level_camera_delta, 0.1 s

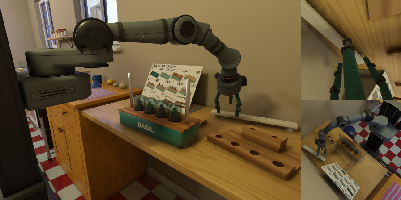R 387 298 830, 27 86 43, -47 50 -72, 84. Base. Camera 370, -1 28 96, 100 2 0

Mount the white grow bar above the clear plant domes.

R514527511500500499500 B500500500
